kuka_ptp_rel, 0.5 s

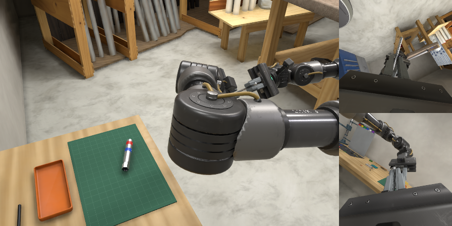R joints 66 -6 -87 72 2 39 -154, 425 291 205, -39 88 26, 72 12 68, 5. L joints -18 102 8 122 -21 32 33, 443 332 181, 29 -79 -54, 83 -8 55, 12. Torso joints 641. Camera -138 801 668, 72 -32 -61, -40 -91 0

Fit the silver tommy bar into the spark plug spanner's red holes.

R: PTP_REL {A1 0.06, A2 0.08, A3 -0.01, A4 0.30, A5 -0.02, A6 -0.24, A7 0.01}
R: GRIP(0.4)
L: PTP_REL {A1 7.07, A2 -2.19, A3 -3.44, A4 -1.27, A5 -4.92, A6 2.76, A7 -1.71}
L: GRIP(25.6)
